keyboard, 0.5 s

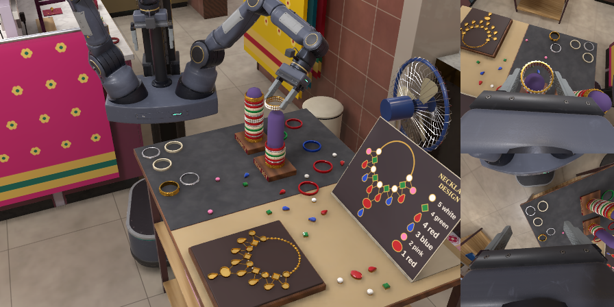R -281 690 1649, 0 100 0, 100 0 10, 110. L 131 816 1463, -60 69 -40, -56 0 83, 69. Base. Camera 1093, -1 57 82, 100 2 0

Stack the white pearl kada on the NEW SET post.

L> d3 f34 s1 x4
